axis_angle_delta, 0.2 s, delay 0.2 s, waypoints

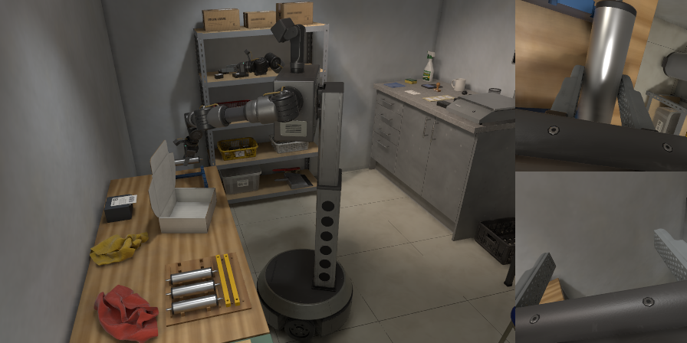R 517 -446 534, 100 5 -7, 4 -100 -3, 110. L 668 -36 114, 42 -11 -90, 40 -86 30, 37. Base. Camera -136 1705 964, 20 -87 -45, -98 -20 -4

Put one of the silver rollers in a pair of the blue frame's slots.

right position: -0.1 0.0 0.1
left position: 0.0 0.0 -5.0; gripper: 0.0
base: 0.0 0.0 0.1
